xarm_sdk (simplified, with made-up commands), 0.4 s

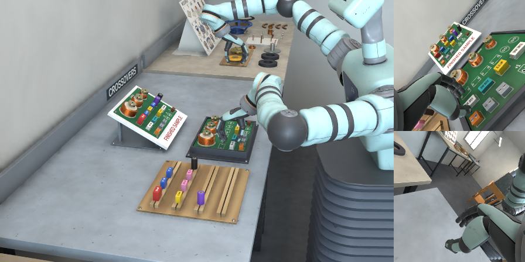R 471 -470 994, 0 0 -100, -100 0 0, 39, tips 12 13 105, 18 65 105, 3 65 105. L 493 57 902, 0 1 -100, -98 20 0, 26, tips 13 -20 104, 20 -58 105, 6 -58 105. Base. Camera 540 1414 1538, 4 -91 -41, -100 -5 1
right.set_servo_cartesian([471.3, -469.8, 994.1, 179.8, 0.1, -89.9])
right.set_gripper_position(416)
right.move_thumb(12.2, 13.0, 104.6)
right.move_index(17.7, 65.0, 105.1)
right.move_middle(3.5, 65.0, 105.1)
left.set_servo_cartesian([493.4, 57.5, 902.2, 179.9, 0.5, -101.6])
left.set_gripper_position(272)
left.move_thumb(12.8, -19.6, 104.3)
left.move_index(20.4, -57.9, 105.2)
left.move_middle(5.7, -58.1, 105.5)
base.move(0.0, 0.0, 0.0)

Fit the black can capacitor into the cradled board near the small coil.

right.set_servo_cartesian([471.2, -469.4, 994.3, 179.8, 0.1, -89.9])
right.move_thumb(12.4, 13.1, 104.6)
right.move_index(17.7, 65.0, 105.0)
right.move_middle(3.0, 65.5, 105.1)
left.set_servo_cartesian([549.3, 126.2, 919.6, 180.1, 0.3, -101.0])
left.set_gripper_position(344)
left.move_thumb(12.8, -16.4, 104.2)
left.move_index(20.4, -61.8, 105.2)
left.move_middle(5.7, -62.4, 105.4)
base.move(0.0, -0.1, 0.0)
